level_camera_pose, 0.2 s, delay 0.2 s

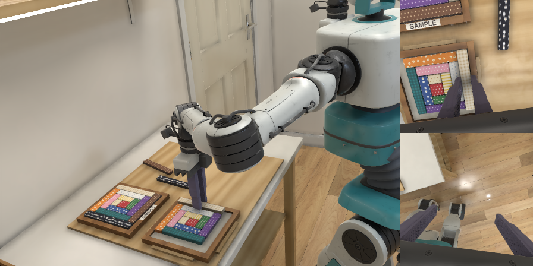R 425 418 1297, 0 100 0, 80 0 60, 128. L -71 623 869, 0 100 0, 47 0 88, 21. Camera 669, -5 43 90, 99 11 0
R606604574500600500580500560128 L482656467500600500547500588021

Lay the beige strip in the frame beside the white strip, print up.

L482657467500600501547499588036
